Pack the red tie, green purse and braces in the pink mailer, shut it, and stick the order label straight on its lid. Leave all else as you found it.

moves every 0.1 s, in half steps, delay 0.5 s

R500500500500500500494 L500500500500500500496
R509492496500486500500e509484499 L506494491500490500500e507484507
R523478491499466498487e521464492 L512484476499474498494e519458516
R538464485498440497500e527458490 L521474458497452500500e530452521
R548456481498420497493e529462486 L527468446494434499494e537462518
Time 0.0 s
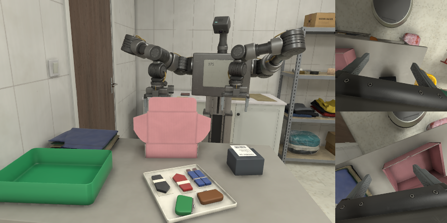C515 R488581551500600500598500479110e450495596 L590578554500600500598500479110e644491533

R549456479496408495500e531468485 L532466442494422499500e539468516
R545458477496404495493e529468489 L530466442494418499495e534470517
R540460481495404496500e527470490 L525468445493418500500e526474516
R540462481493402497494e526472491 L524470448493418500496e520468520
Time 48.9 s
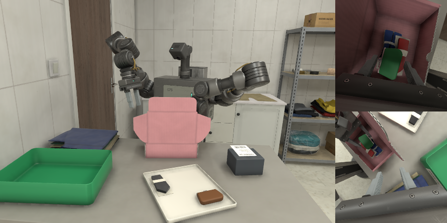C515 R464565519523597488452500412046e430493594 L514609527458591498494500600070e595522506

L522482504502486499500
hold
hold
hold
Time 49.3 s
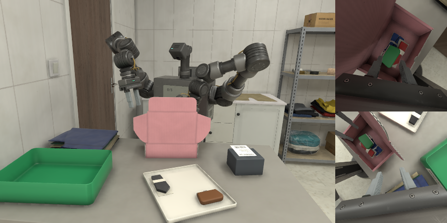C515 R464565519523597488452500412046e430493594 L521593528465592485461500592045e600504519

B499500501
B492500510
B480500526
R505498504 L505498504 B467499544
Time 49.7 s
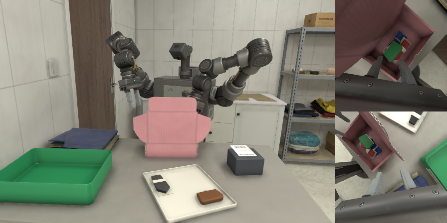C515 R464565519523597488452500412046e430493594 L524590528466593484456499590045e602502521

R510494507 B456498558
L510496507 B451497563
B450497564
B455498557
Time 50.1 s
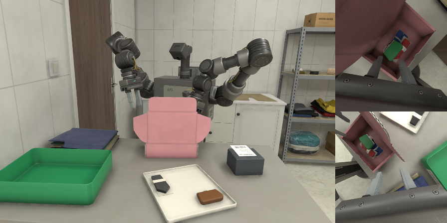C515 R469566519523597489455501411046e433493594 L528591530467593483453499588045e607502527

L493500497499500498500 B463498546
B475499531
B490500512
R494504492 L495504494
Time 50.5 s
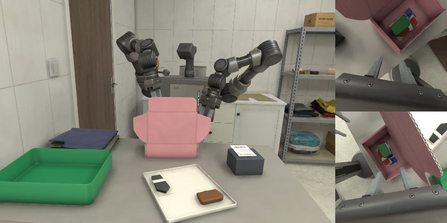C515 R499565530524597493472500404046e449493595 L555590551470593477437499578045e632503561

hold
hold
R502496506
hold
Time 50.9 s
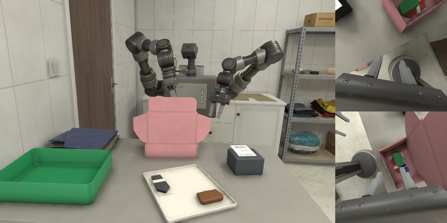C515 R513564538525597495482499402046e457493597 L567590565473592473430500571045e643502582

hold
hold
hold
hold
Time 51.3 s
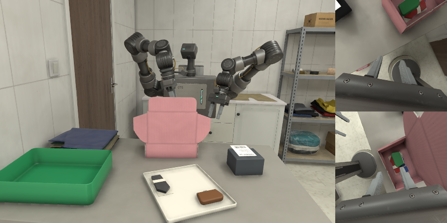C515 R512565537525597495481500402046e456493597 L566591564473593474430500572045e642502581

L501498502
R488502494 L499496488500502500500
R464506481499500498500 L495492466500506500500
R437508467499502496500e466518490 L491486440500512503500
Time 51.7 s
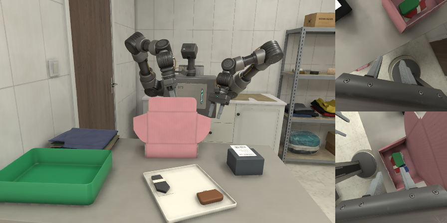C515 R512565537525597495481500402046e456493597 L566591564473593474430500572045e642502581

R413510454499502496500e453532482 L486478416499520506500
R397510446498504494500e450538479 L485474400497526507500
R394510446498504494500e456538480 L487474396497528507500
R394510446498504494500e465540476 L487472396496530508500
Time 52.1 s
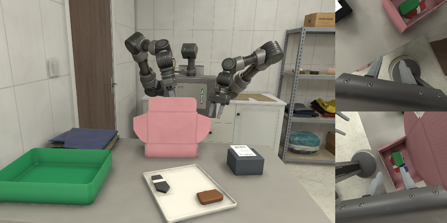C515 R509565535526597495481499402046e455493597 L566590561473593474432500573045e643503580

R397512446500504493500e476544470 L487472396493532507500
R399518445500502493500e488544467 L485472397491530509500
R399526442498502494500 L486472394493526507500
R413530447498502497500 L488476408495522506500
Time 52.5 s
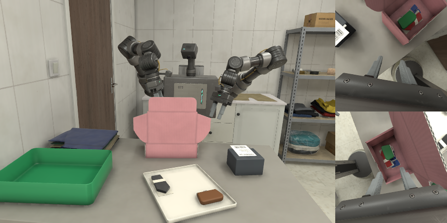C515 R489567525530595493479500402046e445501593 L563585541465591479445498584045e646510576

R432526457499502498500 L490482428496516505500
R457518474499502498500 L494486455496508505500
R483506490 L499492481
hold
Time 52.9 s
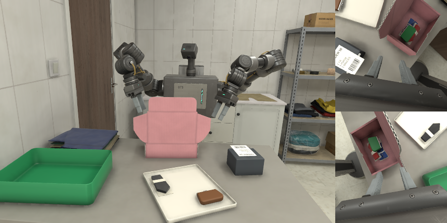C515 R467571513535593492477500403046e442510587 L560579520456588484465499593045e641514571

hold
hold
R510510500500500500490 L488510501500500500491
R518522502500500500480 L477522502499500498481
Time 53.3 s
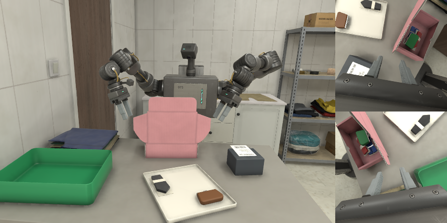C515 R457576506537593491476500403046e443515582 L559576509452587486472499596045e636515567

R526530501 L470530502
R528534502 L467532502
R533540501 L463536500
R533540501500500500474 L463536500500500503474
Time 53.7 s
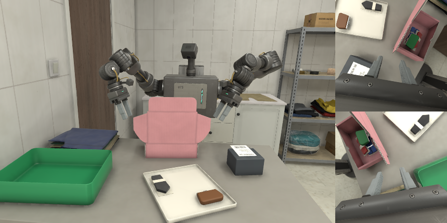C515 R458576507536593491476500403046e443515582 L558577509452586486472500596045e635515567

R520524500 L476524500
R507508500 L492508499500500500500
L500504500
R502504499500502500500 L499504498500498500500
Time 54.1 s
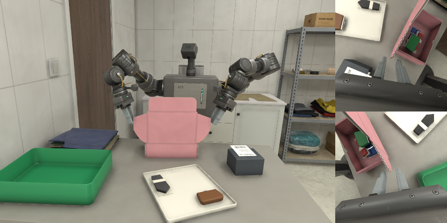C515 R464583507536593491476500403026e440518582 L551583509453587486472500596026e631518564

R506504505500516500500 L499504498502488499500e499492506
R512504513500534500500 L500504500502474499500
R521506522500552500500 L500504503500460500500
R530506525500564500500 L500504503500450500500
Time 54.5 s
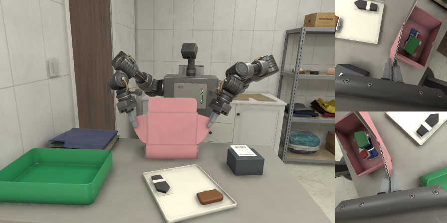C515 R466586507536593491476500403002e439519581 L548586509452586486472500596002e629520562

R536506526500574500500 L497504500502444499500
R543506526500582500500 L493504497502440499500
R549506524502584499500 L492504499502438499500
R554506523500584500500 L492504499502438499500
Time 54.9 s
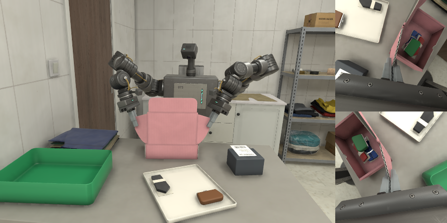C515 R468586510533593483455500411002e432519586 L548586510454586478457500590002e630519563

R557510521493582500500 L492508499494440502500e437478501
R557514521484576499500e562476477 L493514500486446505500
R554520523474566499500e576462482 L498520504479454508500
R549524524468554501500e586464482 L503524508471464511500
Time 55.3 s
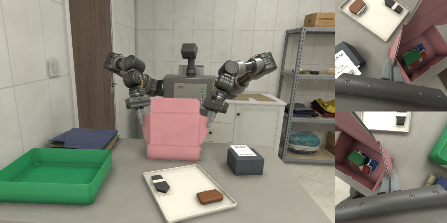C515 R476586515519592467413500450002e427520589 L547586510467586460423500564002e625516564

R542530524462538502500e593466485 L510528510467478512500
R531534522462522505500e598472486 L513532508464492511500
R521534522463510510500e607474487 L513532508464500508500
R513532518465504510500e613486485 L511530509466502507500
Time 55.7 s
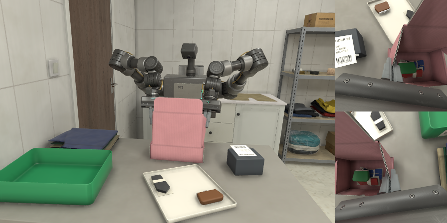C515 R487587520496587451400499505002e439514585 L545588510483579441405502530002e613512564

R508528514471502508500e611494489 L507526510472500505500
R503524510477502506528e601500494 L503522508479500505500e433510499
Re563500499 L501512504490500503500e454502504
R500508503498500501500
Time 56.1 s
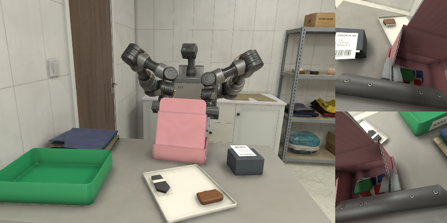C515 R493593525483568429403501525002e459508582 L547593513482557420402499521002e607515561

R497502500
hold
hold
hold
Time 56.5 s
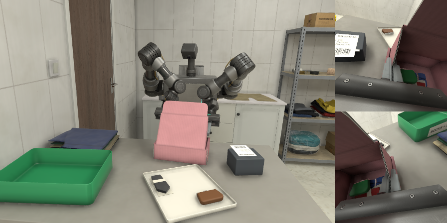C515 R495597527480554419403501525010e479507581 L549598514479541411403499522002e595518560

hold
R506494523
R513486545e554470530
R516482557e574458545 L500502500
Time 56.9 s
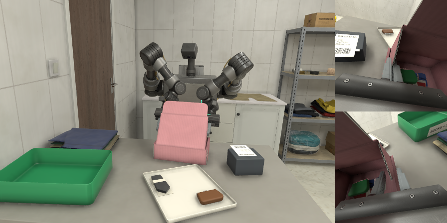C515 R494598527480555419403501525030e479507581 L549597514480542411402499522002e595518560

R511480553e562464544
R497474537e514468537
R479464515501500502500
R468456493505494504500
R464452481512486506504
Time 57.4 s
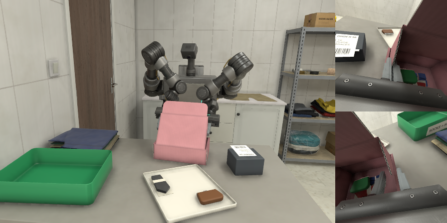C515 R496596533480555419403501525030e488502586 L548597514480542411402499522002e595518560

R462448471518476512500
R462446464524466517509
R468446459526460519500
R478448459526458519505e383516540
